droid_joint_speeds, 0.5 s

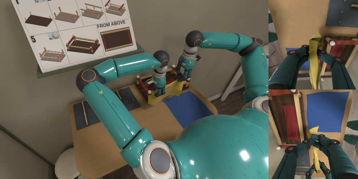R joints 129 67 -68 114 -70 99 76, 438 -124 229, 9 0 -100, -99 -5 -9, 0, tips 0 -4 143, 12 2 144, -12 5 145. L joints 136 55 -80 115 -71 83 92, 419 29 184, 10 -7 -99, 99 6 9, 0, tips 0 10 143, 12 -2 145, -12 -2 145. Torso joints 379. Base. Camera -29 322 719, 68 -24 -69, -36 -93 -3

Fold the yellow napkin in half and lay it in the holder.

[-0.06, 0.32, -0.01, -0.04, -0.15, -0.03, -0.38, 1.00, 0.000, 0.000, 0.000, 0.000, 0.000, 0.000, 0.000, 0.000, 0.000, 0.07, -0.38, -0.03, -0.41, -0.15, 0.02, -0.02, 1.00, 0.000, 0.000, 0.000, 0.000, 0.000, 0.000, 0.000, 0.000, 0.000, -0.002, 0.000, 0.000, 0.000]
